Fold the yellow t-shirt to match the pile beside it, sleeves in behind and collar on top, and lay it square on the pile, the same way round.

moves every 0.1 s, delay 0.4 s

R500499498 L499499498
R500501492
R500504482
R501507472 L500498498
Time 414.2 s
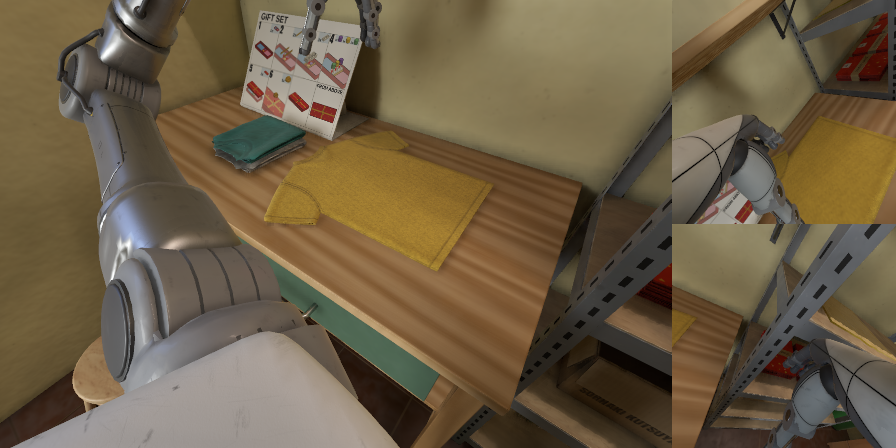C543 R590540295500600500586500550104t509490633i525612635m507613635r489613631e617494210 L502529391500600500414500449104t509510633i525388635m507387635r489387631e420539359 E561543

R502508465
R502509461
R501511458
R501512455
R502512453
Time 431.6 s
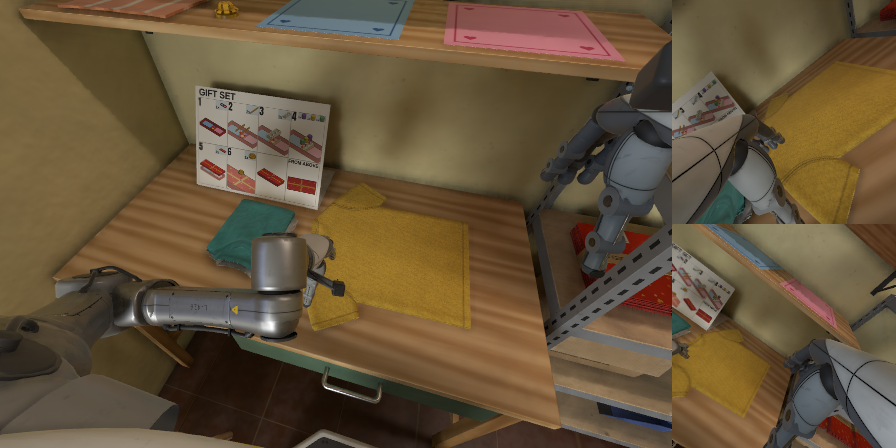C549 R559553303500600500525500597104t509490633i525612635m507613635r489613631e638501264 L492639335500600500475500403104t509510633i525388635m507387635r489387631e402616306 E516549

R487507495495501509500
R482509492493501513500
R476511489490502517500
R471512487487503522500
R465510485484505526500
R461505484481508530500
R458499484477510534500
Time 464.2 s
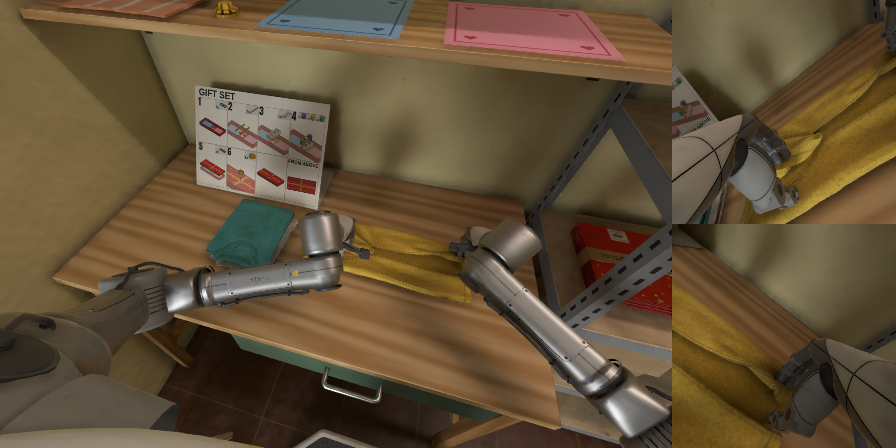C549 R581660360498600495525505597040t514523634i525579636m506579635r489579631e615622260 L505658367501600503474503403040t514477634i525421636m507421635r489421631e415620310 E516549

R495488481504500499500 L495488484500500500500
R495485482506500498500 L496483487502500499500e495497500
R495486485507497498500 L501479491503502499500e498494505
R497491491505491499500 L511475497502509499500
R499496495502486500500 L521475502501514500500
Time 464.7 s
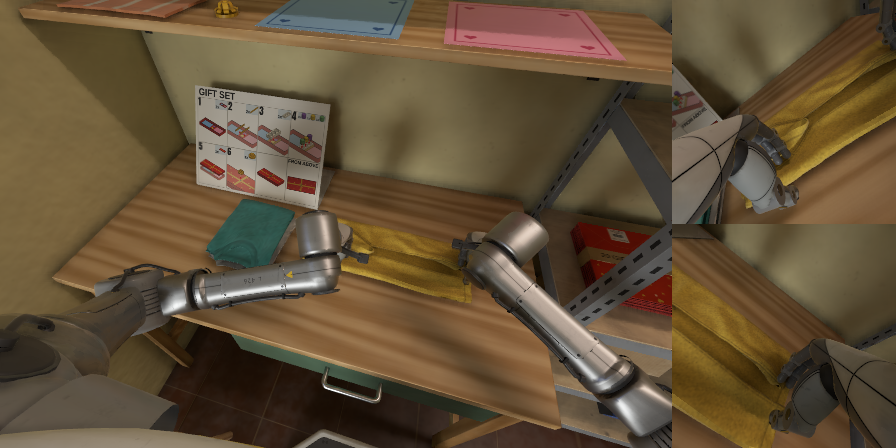C549 R579657352496599485525515596040t514523634i525579636m506578635r489579631e618621259 L503657357498600493475493404040t514477634i525421636m507421635r489421631e414621309 E516549

R500497497500484501500 L528479506500516500500
R500496497500484501500 L531484507500517500500
R499495497501484501500 L532487508500517499500
R499496497501484501500 L533490508500517499500
R499496497501484501500 L534492508500516499500
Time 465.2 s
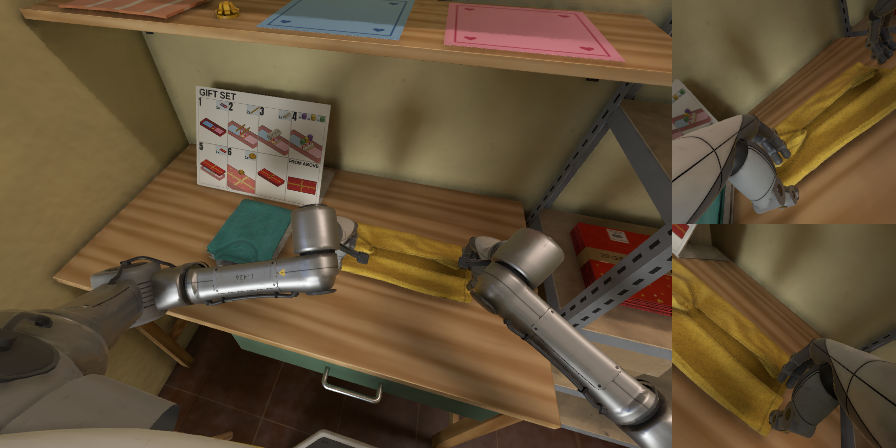C549 R578652346499600494514506599040t514523634i525579636m506578635r489579631e622621252 L506646355499600497464497407040t514477634i525421636m506421635r489421631e414617313 E516549

R499496497501485501500 L534494509500516499500
R499496497501485500500 L533496509500516498500
R498497497501485500500 L532498509501515498500e520486516
R498496497501485501500 L532499508501515499500e522486515
R499497497500488501500 L526499507500513499500
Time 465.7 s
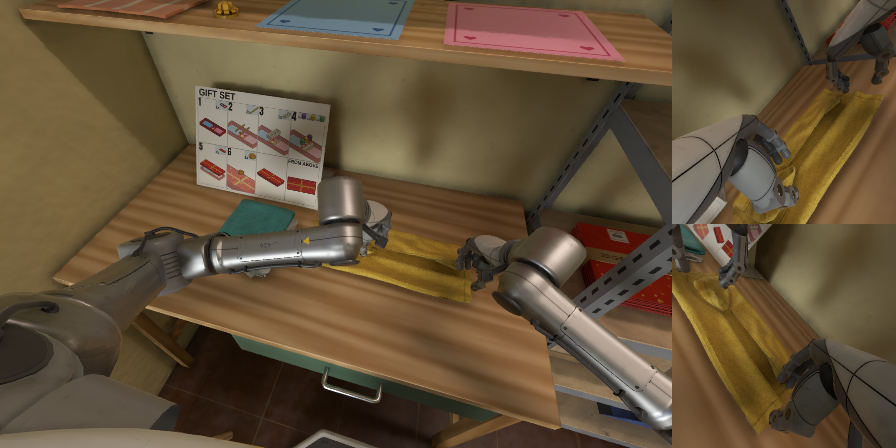C549 R577650345500600495485505599040t514523634i525579636m506578635r489579631e629615250 L523640359498600497438497422040t514477634i525421636m506421635r489421631e424611324 E516549

R500498498500493501500 L514498503
L504499500
R499498499500500500500 L499499499501500499500
hold
hold
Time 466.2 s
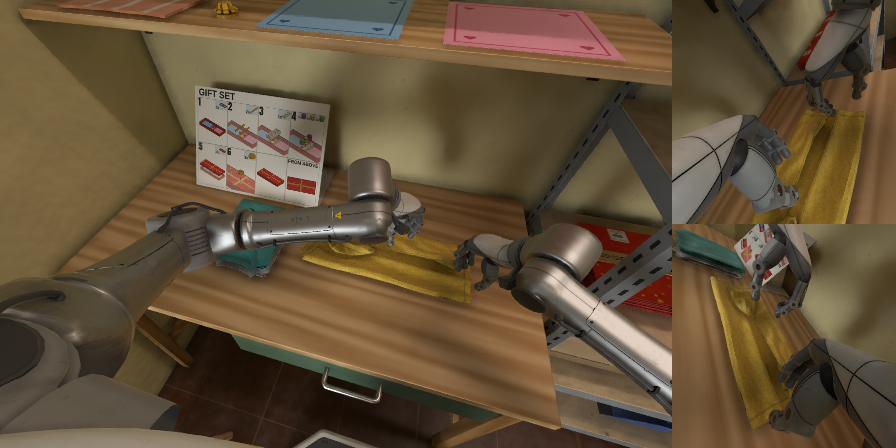C549 R577649344501600496460504592040t514523634i525579636m506578635r489579631e635608249 L539639364498600498419497441040t514477634i525421636m506421635r489421631e434604332 E516549

hold
R497499499500496500500 L509500501500504500500
R496499498501492500500 L518500503500509499500
R496500498501490500500 L524499503500511499500
R497501497501490501500 L524500503500511499500
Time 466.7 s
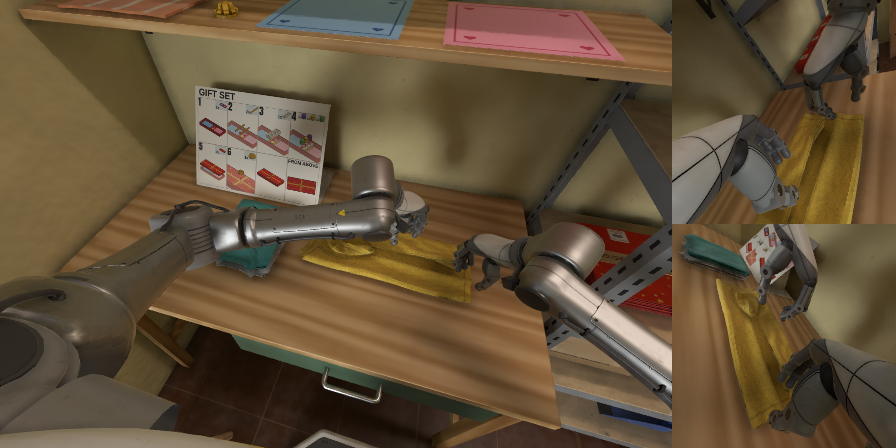C549 R577649344500600496458503591040t514523634i525579636m506578635r489579631e635608249 L541639365499600499418498443040t514477634i525421636m506421635r489421631e435604332 E516549

R496501498501490501500 L523500503500510499500
R497501498501489501500 L523501503501510499500
R497501498501489501500 L523501503501510499500
R498502498501490501500 L522502503500511499500
R497502498501490500500 L522503503500511499500
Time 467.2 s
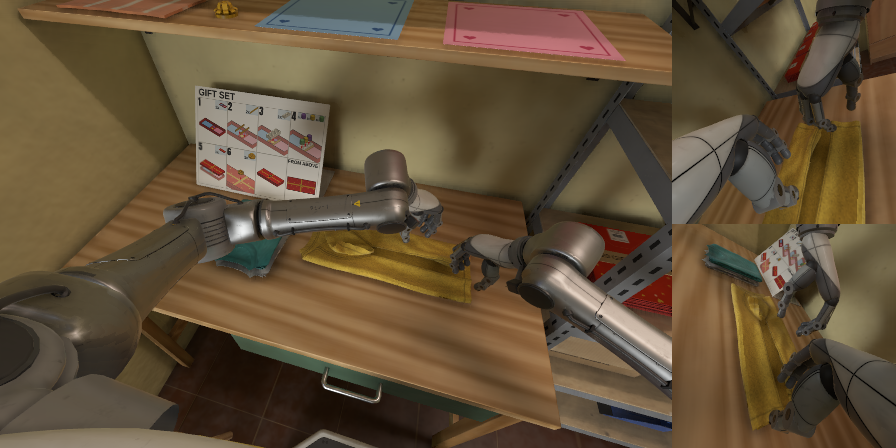C549 R576649343501600497448503586040t514523634i525579636m506578635r489579631e637605250 L548640366499600499412498453040t514477634i525421636m506421635r489421631e442600335 E516549

R497503499501490500500 L522504503501510498500
R498503499501490501500 L522506503501510498500
R499502499501490501500 L521506502501510499500
R499502499501490501500 L521508502500510499500
R498503498500490500500 L520510502500510499500
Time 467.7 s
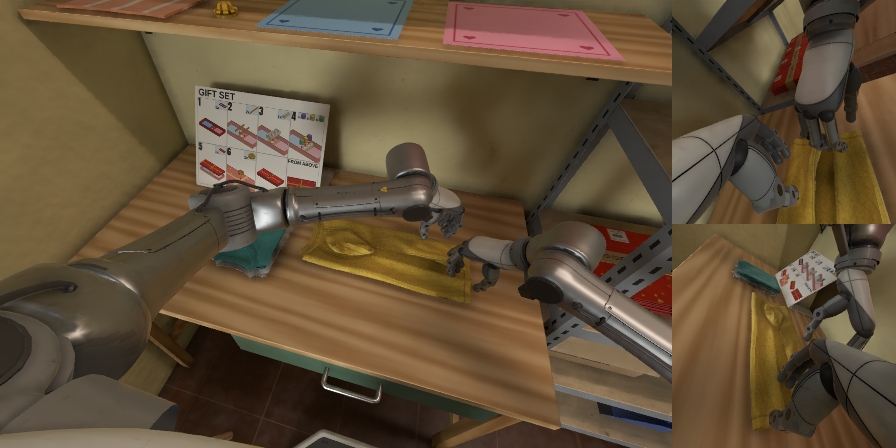C549 R574651343499600499432500573040t514523634i525579636m506578635r489579631e639601251 L562641369499600499404499473040t514477634i525421636m506421635r489421631e453596338 E516549

R498503498500490500500 L518512501501511499500
R498502499501489500500 L516514501501511499500
R498502499501490501500 L514517500501510499500
R498503499501491501500 L511517500501509499500
R499505499500494500500 L506515499500506499500
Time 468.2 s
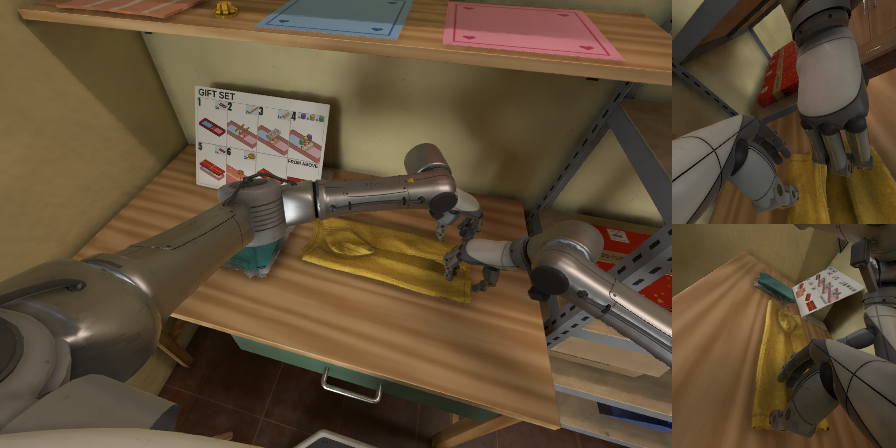C549 R574653342498600500420499559040t514523634i525579636m506578635r489579631e640598253 L573646371501600499400500491040t514477634i525421636m506421635r489421631e466592338 E516549

R499508499 L501511499
R498509499 L498509499
R498509499 L497509499
R499508500 L498509499
R499508500 L499508499
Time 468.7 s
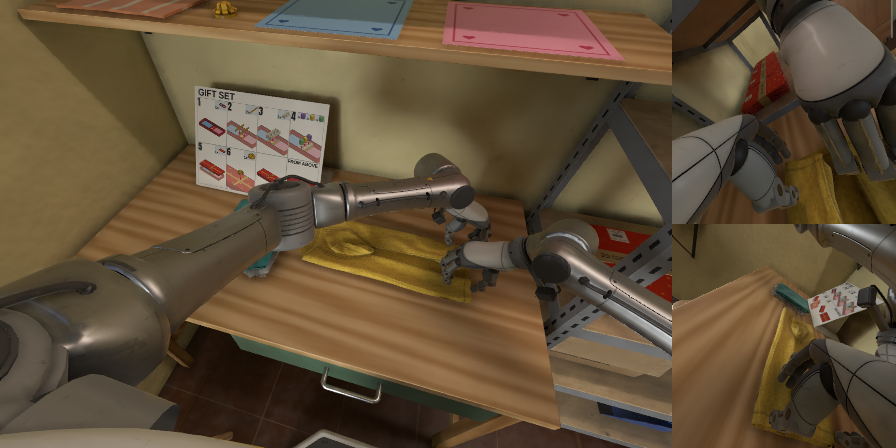C549 R574655342498600501411497545040t514523634i525579636m506578635r489579631e640596256 L581655371502600499400502508040t514477634i525421636m506421635r489421631e478591334 E516549

R499507499 L499506499
R499506499 L499505499
R499505499 L499504499
R499504499 L498504499
R499502499 L498502499
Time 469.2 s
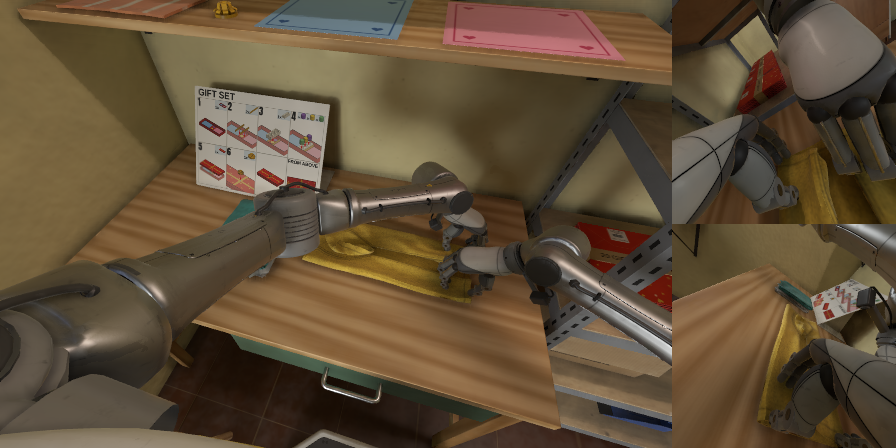C549 R574660342498600501411497545040t514523634i525579636m506578635r489579631e638599256 L581660371502600499400502508040t514477634i525421636m506421635r489421631e480593333 E516549

hold
hold
R498501500t501503500i500496500m500497500r500496500 L497501499t500497500i500504500m500504500r500504500
R496502501t501505500i500494500m500496500r500495500 L496501499t501496500i500505500m500505500r500505500
R495502501m500496500r500495500 L495501499i500505500m500505500r500505500
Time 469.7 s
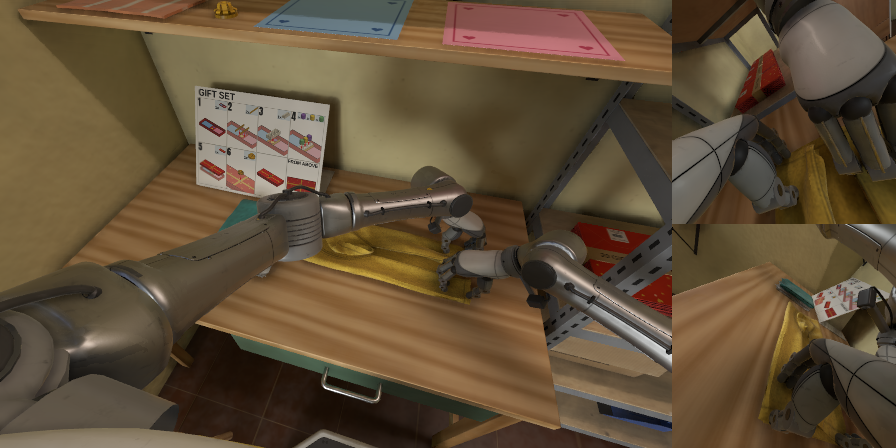C549 R574662342498600501411498545040t514523634i525579636m506578635r489579631e638600256 L581663372502600499400502508040t514477634i525421636m506421635r489421631e481594332 E516549

R495501501t501505500i500494500m500496500r500495500 L495501499t501496500i500506500m500505500r500505500
R495501501t501505500i500494500m500496501r500495500 L495501500t501496500i500506500m500505500r500505500
R495502501i500494500m500496501r500495500 L495501500i500506500m500505500r500505500
R496501501t501505500i500494500m500496500r500495500 L495501499t501496500i500506500m500505500r500505500
R496501500t501505500i500494500m500494500r500495500 L494502499i500506500m500505500r500505500
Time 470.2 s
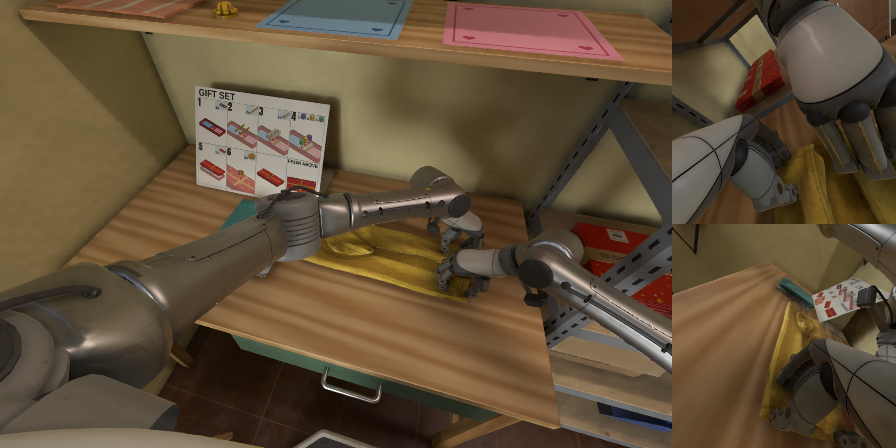C549 R573663343498600501411498545032t514525634i525574636m506574635r489574631e637600257 L580663372502600500400502508032t515474634i525425636m506426635r489426631e481594332 E516549

R495502501t501505500i500493500m500495500r500495500 L494502499t501497500i500506499m500505500r500505500
R495502501t501505500i500493499m500495500r500495500 L494501499t501497500i500507499m500505500r500505500
R495502501t501506500i500493500m500494500r500495500 L495501499t500497501i500506500m500505500r500505500
R496502500t501506500i500493500m500495500r500495500 L495501499t500497500m500505500r500505500
R496502500t501507500i500493500m500495500r500495500 L495501500t501496500i500505500m500505500r500506500
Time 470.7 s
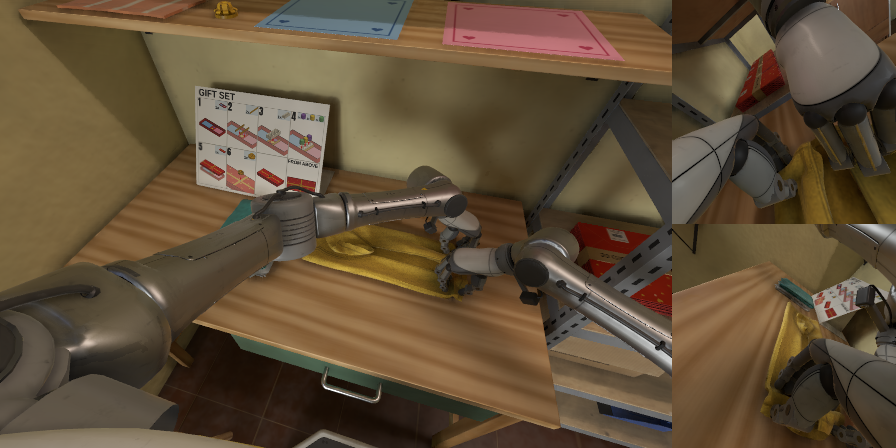C549 R571663344498600501411498545020t515530634i525565636m506567635r489566631e636601258 L578663372502600500400502508018t516468634i525434636m506434635r489434631e479595333 E516549

R495502501t501507499i500492498m500494499r500495500 L494502500t501495500i500507500m500505500r500506500
Rt500502499m500494499r500495500 Li500507499m500505499r500506500
Rm500495500r500495500 Lt501495500i499508498m500506499r500506500
Rm500495500r500495500 Lt501494500m500506500
Rm500495500 Lt501497499i499503499
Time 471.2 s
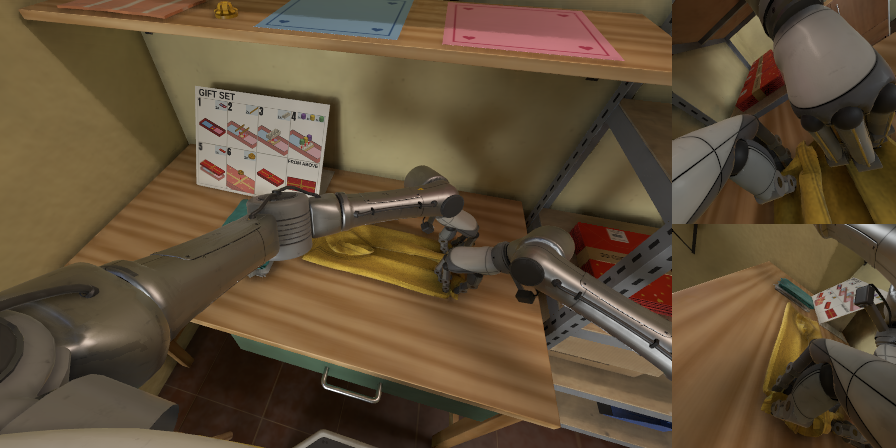C549 R570662345498600501411498545008t516534635i525556636m506560636r489559632e636601259 L577663372502600500400502508007t516464634i525440636m506441636r489442632e477595333 E516549

Rt502517496i498494498m500497498 Lt501489497i499507498m500504498
Rt504530490i496487494m499494496 Lt503475491i496513494m499508495
Rt505540483i494482491m499491494 Lt505462484i494520491m499511493
Rt505538483 Lt505460481i493522489m499512493
Rt505537484i497479490 Lt505461482
